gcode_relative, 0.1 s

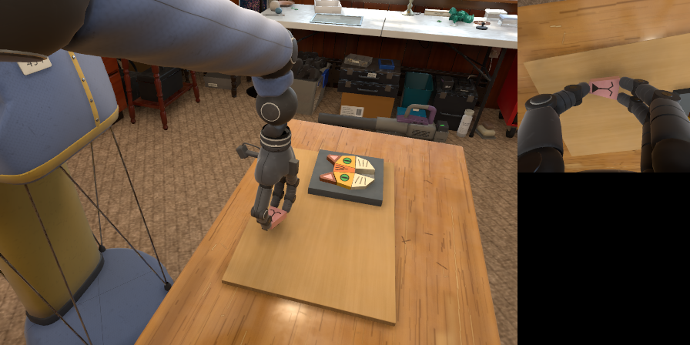R 686 -50 842, 0 0 -100, 21 98 0, 48, tips 0 -35 176, 15 35 178, -15 35 178. Base. Camera 832 -647 1393, -24 78 -58, 96 29 0

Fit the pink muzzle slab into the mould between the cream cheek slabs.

G91 G1 X13.8 Y18.4 Z2.0 A-0.2 B-0.1 C-5.4 S33.2
